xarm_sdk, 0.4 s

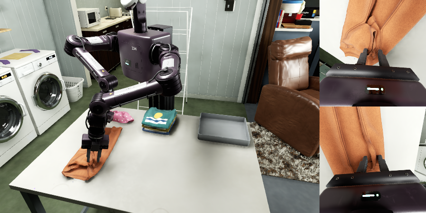R 430 24 828, 32 -14 -94, 48 -83 29, 32. L 580 210 839, 24 -10 -97, -81 53 -26, 32. Base. Camera 876 901 1513, -63 -59 -51, -67 74 -1
right.set_servo_cartesian([429.9, 24.0, 828.2, 163.0, -11.5, 33.5])
right.set_gripper_position(244)
left.set_servo_cartesian([580.3, 210.2, 839.0, -165.2, 2.3, -122.3])
left.set_gripper_position(246)
base.move(0.0, 0.0, 0.0)

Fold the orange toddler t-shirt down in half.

right.set_servo_cartesian([421.5, 39.1, 841.7, 168.9, -11.7, 32.3])
left.set_servo_cartesian([568.6, 222.6, 852.2, -170.2, 4.9, -122.6])
